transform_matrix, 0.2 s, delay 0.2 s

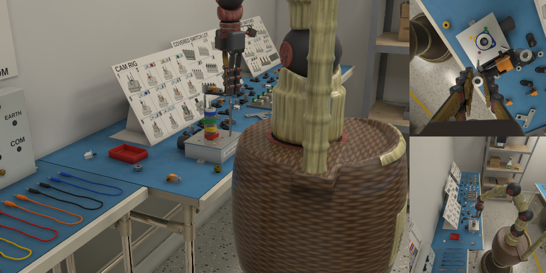R 353 -339 218, -1 0 -100, 84 -54 -1, 17. Base. Camera -191 1031 615, 39 -85 -35, -91 -41 -2
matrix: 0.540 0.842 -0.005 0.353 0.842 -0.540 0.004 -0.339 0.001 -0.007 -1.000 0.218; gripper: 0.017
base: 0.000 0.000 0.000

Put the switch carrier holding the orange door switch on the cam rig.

matrix: 0.537 0.844 -0.004 0.352 0.844 -0.537 0.002 -0.341 0.000 -0.004 -1.000 0.206; gripper: 0.009
